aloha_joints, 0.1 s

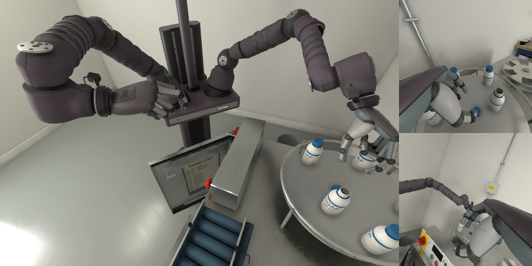R joints 22 25 19 64 45 92 -73, 568 -195 1291, -16 60 -78, 28 79 55, 44, tips 15 12 140, 24 71 141, 6 71 141, -9 32 70, -22 31 63. L joints 33 43 51 86 -84 37 87, 806 236 1138, 26 -44 -86, -86 -50 0, 24, tips 15 -13 139, 15 -70 140, 7 -35 80, -9 -32 70, -22 -31 62. Torso joints 588. Camera 968 -219 1574, -70 16 -69, 31 95 -10
[0.579, 0.747, 0.884, 1.494, -1.465, 0.646, 1.527, 0.21, 0.015, -0.013, 0.139, 0.015, -0.070, 0.140, 0.007, -0.035, 0.080, -0.009, -0.032, 0.070, -0.022, -0.031, 0.062, 0.376, 0.438, 0.340, 1.119, 0.780, 1.609, -1.265, 0.39, 0.015, 0.012, 0.140, 0.024, 0.071, 0.141, 0.006, 0.071, 0.141, -0.009, 0.032, 0.070, -0.022, 0.031, 0.063, 0.588]

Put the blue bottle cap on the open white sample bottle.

[0.561, 0.802, 0.817, 1.514, -1.585, 0.592, 1.630, 0.21, 0.015, -0.013, 0.140, 0.015, -0.070, 0.140, 0.007, -0.035, 0.080, -0.009, -0.032, 0.070, -0.023, -0.031, 0.062, 0.223, 0.477, 0.363, 1.063, 0.587, 1.634, -1.320, 0.39, 0.015, 0.012, 0.140, 0.024, 0.071, 0.141, 0.006, 0.072, 0.141, -0.009, 0.032, 0.070, -0.022, 0.031, 0.063, 0.588]
